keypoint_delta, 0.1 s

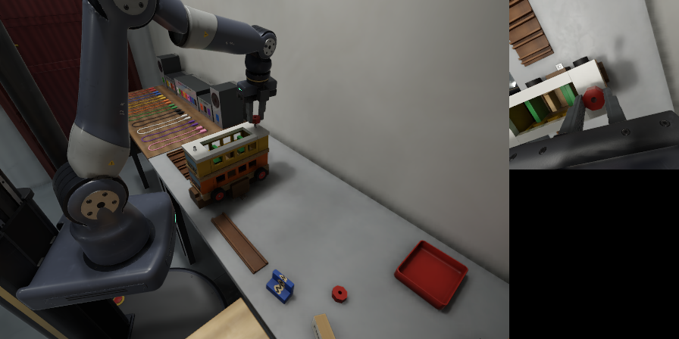R -4 358 732, -6 99 12, 86 0 51, 31. Base. Camera 594, -1 62 79, 100 2 0

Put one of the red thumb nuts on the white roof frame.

R500503501505499504489500496
